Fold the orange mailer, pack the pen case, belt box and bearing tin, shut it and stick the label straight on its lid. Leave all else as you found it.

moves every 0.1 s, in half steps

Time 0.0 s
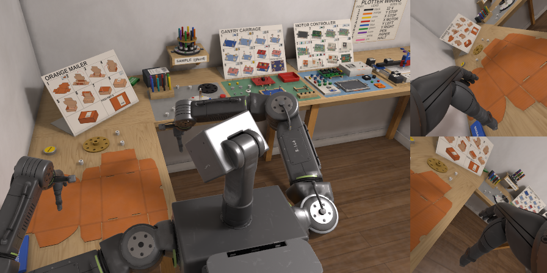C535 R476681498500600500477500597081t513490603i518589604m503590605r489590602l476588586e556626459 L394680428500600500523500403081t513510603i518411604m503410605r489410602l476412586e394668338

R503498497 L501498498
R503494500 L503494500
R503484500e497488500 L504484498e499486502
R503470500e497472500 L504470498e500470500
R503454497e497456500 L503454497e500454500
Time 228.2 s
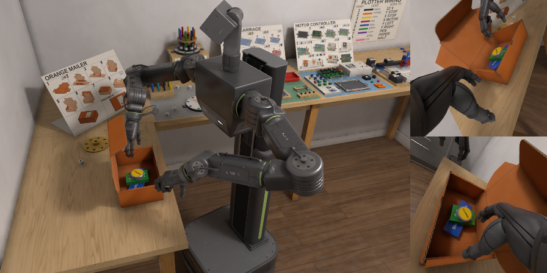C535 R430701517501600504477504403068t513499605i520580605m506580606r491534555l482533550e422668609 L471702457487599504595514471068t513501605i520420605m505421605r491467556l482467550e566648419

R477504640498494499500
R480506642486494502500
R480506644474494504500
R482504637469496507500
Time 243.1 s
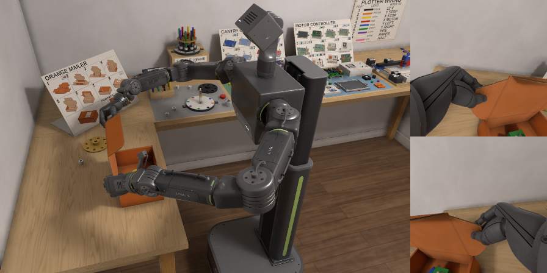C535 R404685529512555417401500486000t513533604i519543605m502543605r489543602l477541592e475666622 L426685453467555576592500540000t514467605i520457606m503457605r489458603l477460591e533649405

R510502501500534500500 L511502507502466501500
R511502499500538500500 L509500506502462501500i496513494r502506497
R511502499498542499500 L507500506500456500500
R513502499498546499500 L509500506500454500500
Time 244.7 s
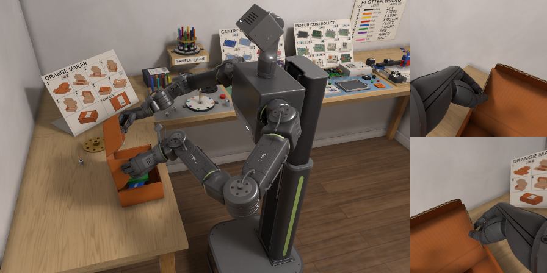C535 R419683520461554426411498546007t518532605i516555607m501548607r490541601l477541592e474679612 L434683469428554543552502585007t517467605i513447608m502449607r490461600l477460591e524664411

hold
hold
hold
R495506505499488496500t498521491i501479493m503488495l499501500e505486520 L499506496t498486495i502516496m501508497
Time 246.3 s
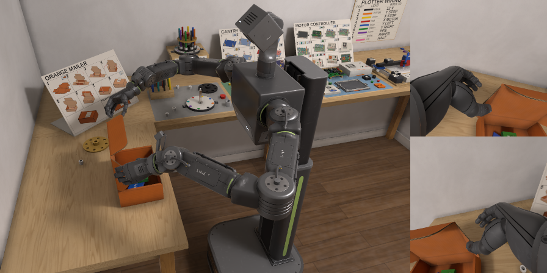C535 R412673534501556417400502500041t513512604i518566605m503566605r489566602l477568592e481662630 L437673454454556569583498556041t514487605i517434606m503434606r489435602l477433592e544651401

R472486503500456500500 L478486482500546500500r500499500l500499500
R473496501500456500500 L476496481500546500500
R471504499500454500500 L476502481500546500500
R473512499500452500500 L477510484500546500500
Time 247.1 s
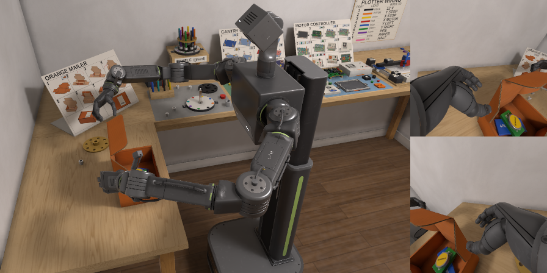C535 R403677535544556430415503448041t513512604i518566605m503566605r489566602l477568592e470665614 L430677448498556583600497505041t513488605i518434606m503434606r489434602l477433592e531656407

R476528498502456501500 L480528489500544500500
R486520498500470500500 L487520493500530500500
R496508499500484500500
L504500501500504500500
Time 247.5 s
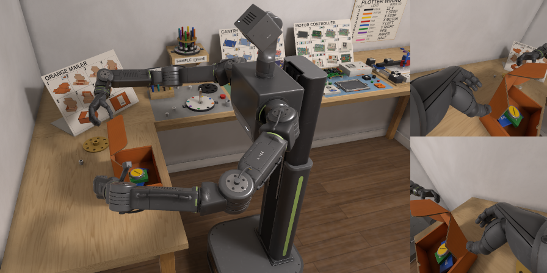C535 R400680535556556439425503434041t513512604i518566605m503566605r489566602l477568592e464664601 L428680446512556582599497488041t513488605i518434606m503434606r489434602l477433592e521659413

hold
L504498501
hold
hold
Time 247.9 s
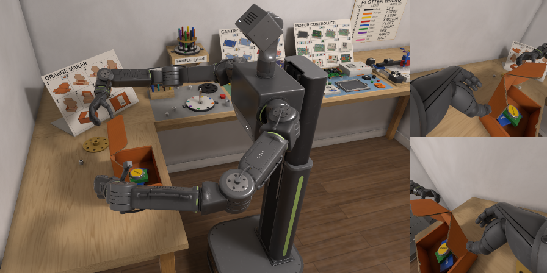C535 R400680535556556439425503434041t513512604i518566605m503566605r489566602l477568592e463664600 L428680447512556582599497488041t513488605i518434606m503434606r489434602l477433592e521659413

hold
hold
R505498503
hold
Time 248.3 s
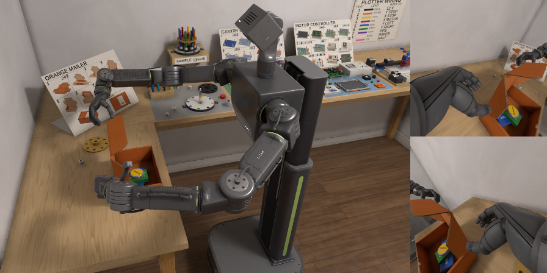C535 R400680535556556439425503434041t513512604i518566605m503566605r489566602l477568592e463664601 L428680446512556582599497488041t513488605i518434606m503434606r489434602l477433592e521659413

hold
hold
R521500485499502504500 L504498526499502504500e500494500
R535500468498502508500 L504498549498502508500
R541500453e509516519 L502500565498502508500
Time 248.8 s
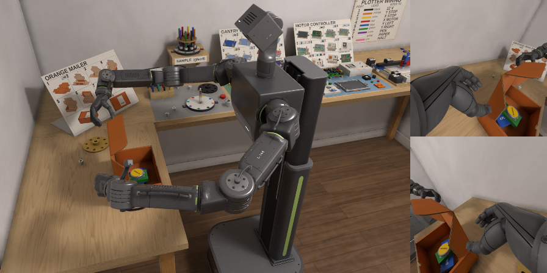C535 R402680533554557438424502435041t513512604i518566605m503566605r489566602l477568592e465666603 L428680450511557582599498487041t513488605i518434606m503434606r489434602l477433592e521658412

R535502447e503508503 L495502565
R527504443 L489506563
R525508443 L488510561
R526508449 L495510559499500502500
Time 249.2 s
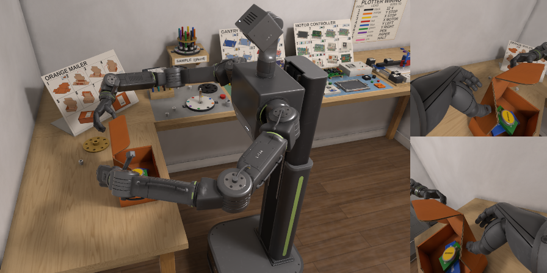C535 R407681523553558438424500435041t512512604i518566605m503566605r489566602l477568592e465667604 L426681461511557581599500487041t512488605i518434606m503434606r489434602l477433592e519659414

R530508456499500504500t500501500 L501508552t500499500
R533510469498500506500 L512508542498500506500
R534512482497500510500t501502501 L520512534497500510500
R538520496494500515500 L531520525495500517500
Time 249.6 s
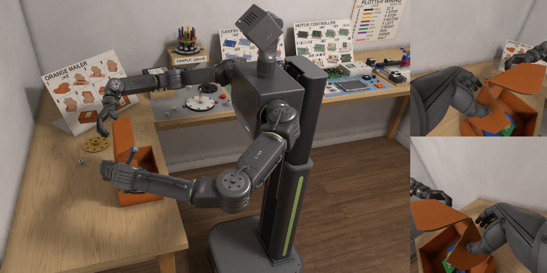C535 R412683517552559438424498435042t512511604i518566605m503566605r489566602l477568592e466669604 L427683468509558581599503487042t512489605i518434606m503434606r489434602l477433592e519660414

R542528505492500523500t501503501 L539528518494500523500t501497500
R544538512490500530500 L544538514492500531500
R543544516488500536500 L543544511489500534500t502497499
R539554517487500540500t501502500 L542554507487500540500
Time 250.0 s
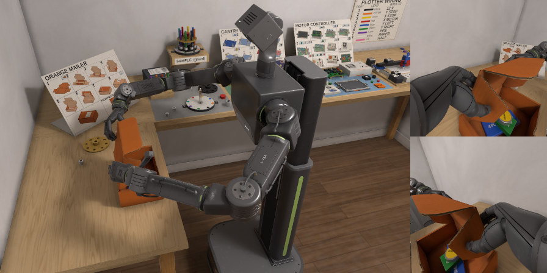C535 R419689519542563435426482435041t512513605i518566605m503566605r489566602l477568592e472675612 L433689471499563578597518486041t512487605i518433606m503434606r489434602l477433592e527665410

R531560516487500542500 L534560503487500542500
R519556515488500538500t501502499 L525558498490500539500
R509548513491500533500i500498500 L514548495491500533500i499503499
R502540509493500527500 L508540494493500527500t500499500
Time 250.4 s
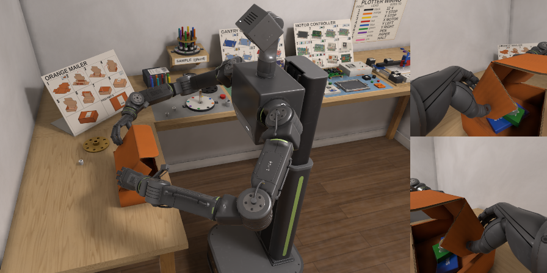C535 R422698521527566430433461437041t513513605i518567605m503566605r489566602l477568592e480683617 L437698470484566574591539484041t513486604i518433606m503433606r489434602l477433592e535674410

R500534506494500523500m500499500e519528499 L506534493491500525500i499504499m500502499e516538510
R501524504493502517500i499497500 L503524495
L503514497i500503500
L502506499499498502500t500499501
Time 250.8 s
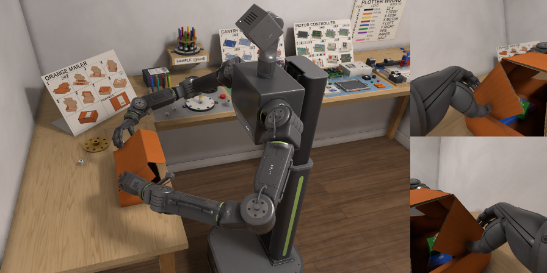C535 R422702522519566427437451439040t513513604i517566606m503566605r489566602l477568592e483687617 L438702470477566571586548483041t513487604i517434605m504434605r489434602l477433592e537679411

Lm500502500
R500500500m500498500
L500502500500500500500
Ri500498499 Lt500499500
hold
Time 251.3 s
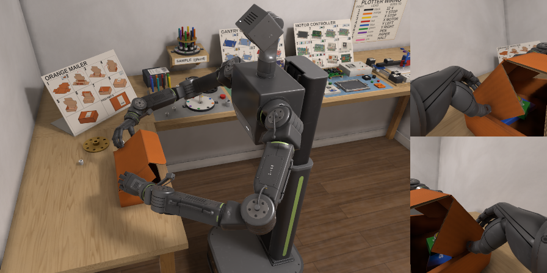C535 R422703522519566427437451439040t513513604i517565605m503566605r489566602l477568592e483687617 L438702470476566571586549483040t513487605i518435605m504434605r489434602l477433592e537679411

L501500498t500502500i500499501m499499500r500497500l500497500
L495490486t500508500i500493501m499493500r500491500l501494500
L492474475499500498500t500516499i500485500m499485500r500486500l501490499
L502436478491502487500t500518499i500485499m500485500r500487500l500491498
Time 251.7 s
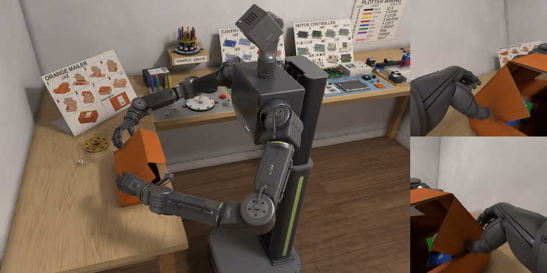C535 R422703522519566427437451439039t513513604i517565605m504566605r489566602l477568592e483687617 L437700467477567571586548483061t513497605i518424606m503424605r489423603l477424591e537678410

Ri501499501 L519402491482502475500t500510499i500491499m501491500
L533376507476500465500t500502500l499496498
Rt500501501 L541374523475496460500
Ri500499500 L536396559475492460500e466382497
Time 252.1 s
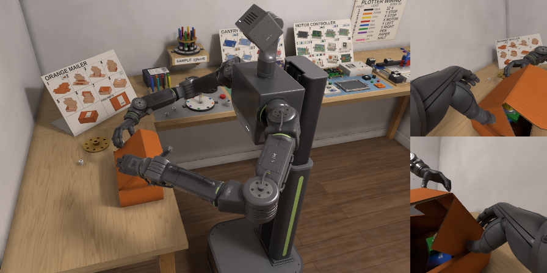C535 R422703522519566427437451439039t513514605i518566606m504566605r489566602l477568592e483687617 L442681469492578561594527478072t512503604i518419605m504418605r489418602l477422590e536659405

L527426594476488465500
L513466621480486472500
Rt500500499 L504496633486484482500
L499520638490482491500
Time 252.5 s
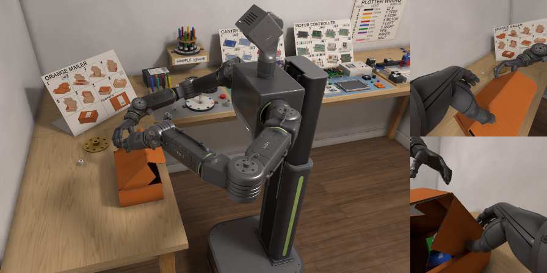C535 R422703522519566427437451439039t513514605i518566606m504566605r489566602l477568592e483687617 L445676488500586552598510484072t512503604i518419605m504418605r489418602l477421590e525645409

Rt500499499i499499499 L497530638492480500500
L497536638492480506500
L497534629494478509500
L498524593497484510500
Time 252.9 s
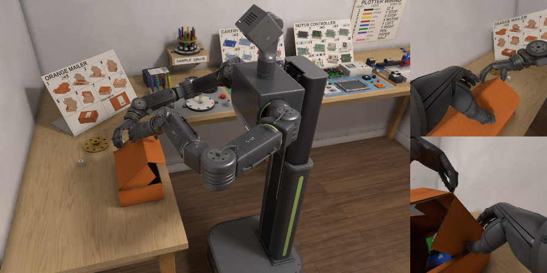C535 R422703522519566427437451439040t513513604i517566605m504566605r489566602l477568592e483687617 L444682511493588547599511495072t512503604i518419605m504418605r489418602l477421590e509646421

Rm499498499
L503502513
Ri500498500
Ri500498501
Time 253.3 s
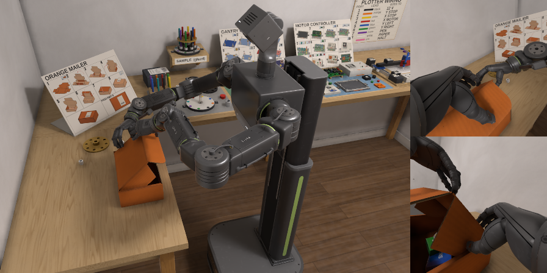C535 R422703522519566427437451439040t513513604i517566605m503566605r489566602l477568592e483687617 L443683515490588547599513497072t512503604i518419605m504418605r489418602l477421590e505648425

hold
Rt500497501i500502501m500502501r500503500l500503500 L502500499501500498500
Rt500491500i500509500m501509500r500509500l501507500 L499508498502500494500
R500498500502498501500t500486500i500516499m501516500r500514500l501510498 L493516496503500488500
